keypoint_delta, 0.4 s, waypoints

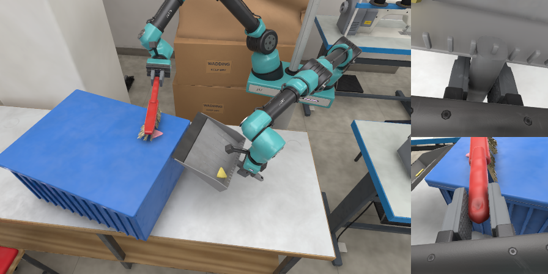R -185 586 817, 1 13 -99, -100 -8 -2, 22. L 156 783 532, -29 95 12, 36 -1 93, 22. Camera 1668, 1 75 67, 100 -1 0

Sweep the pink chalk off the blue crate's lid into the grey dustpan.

R591501500477496499520500500 L501499502491500477507499517
